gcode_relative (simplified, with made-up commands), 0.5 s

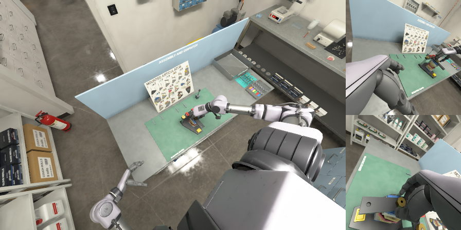R 292 -406 166, 3 2 -100, 69 73 3, 33, tips 15 23 124, 23 71 125, 5 71 126, -11 40 66, -27 38 59. L 298 93 244, -50 -67 -55, -86 47 21, 96, tips 15 12 123, 26 -105 124, 5 -106 125, -16 -106 122, -40 -102 103. Base. Head -48 66. Camera 200 -44 962, 27 -30 -91, -74 -67 0

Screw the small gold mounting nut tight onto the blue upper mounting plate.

T1 G91 G1 X-1.1 Y-3.4 Z-2.7 A0.0 B-0.1 C55.7 S33.3
